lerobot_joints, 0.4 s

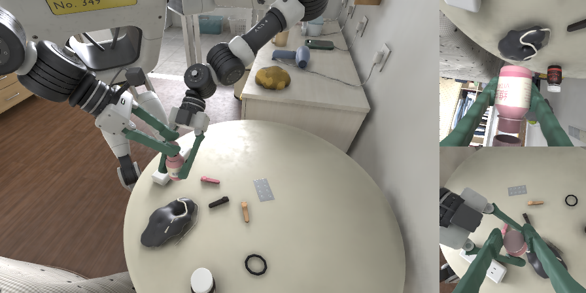R joints 125 28 -93 120 -49 -13 -74, 521 32 222, 20 61 -77, 95 -32 0, 34. L joints -57 147 53 128 1 -44 93, 529 19 137, 52 -62 -59, 77 64 0, 40. Torso joints 341. Camera 912 -49 570, -64 34 -69, 49 87 -2
{"right_j1.pos": 125.1, "right_j2.pos": 28.2, "right_j3.pos": -93.2, "right_j4.pos": 120.2, "right_j5.pos": -49.0, "right_j6.pos": -13.3, "right_j7.pos": -74.4, "right_grip.pos": 27, "left_j1.pos": -56.5, "left_j2.pos": 146.6, "left_j3.pos": 53.0, "left_j4.pos": 128.1, "left_j5.pos": 1.5, "left_j6.pos": -43.6, "left_j7.pos": 92.7, "left_grip.pos": 32, "t1.pos": 341.3}

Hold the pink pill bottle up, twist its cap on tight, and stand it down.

{"right_j1.pos": 124.7, "right_j2.pos": 28.1, "right_j3.pos": -93.4, "right_j4.pos": 120.0, "right_j5.pos": -48.8, "right_j6.pos": -13.7, "right_j7.pos": -74.7, "right_grip.pos": 20, "left_j1.pos": -56.5, "left_j2.pos": 146.7, "left_j3.pos": 53.0, "left_j4.pos": 128.1, "left_j5.pos": 1.5, "left_j6.pos": -43.6, "left_j7.pos": 92.7, "left_grip.pos": 25, "t1.pos": 341.3}
